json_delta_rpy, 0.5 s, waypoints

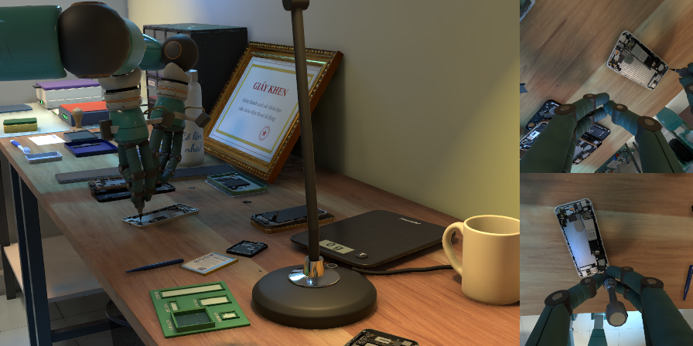R 503 -108 63, 7 -8 -99, 8 -99 8, 4, tips 0 -11 145, 12 8 146, -12 12 145. L 581 20 57, -28 -12 -95, -70 -65 29, 0, tips 0 4 145, 12 -4 146, -12 -5 146. Base. Camera 172 -1256 391, 43 87 -25, 90 -45 -2

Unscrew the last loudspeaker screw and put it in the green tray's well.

{"right": {"position": {"x": 0.1, "y": 0.0, "z": -3.8}, "grip": 0.00, "thumb": {"thumb_x": 0.0, "thumb_y": 16.0, "thumb_z": -7.5}, "index": {"index_x": 0.0, "index_y": -7.0, "index_z": -2.5}, "middle": {"middle_x": 0.0, "middle_y": -17.5, "middle_z": -7.5}}, "left": {"position": {"x": 0.0, "y": 0.1, "z": -0.1}, "thumb": {"thumb_x": 0.0, "thumb_y": -1.5, "thumb_z": -0.6}, "index": {"index_x": 0.0, "index_y": 1.4, "index_z": -0.6}, "middle": {"middle_x": 0.0, "middle_y": 1.0, "middle_z": -0.4}}, "base": {"forward": 0.2, "left": 0.0, "turn_left": 0.0}}
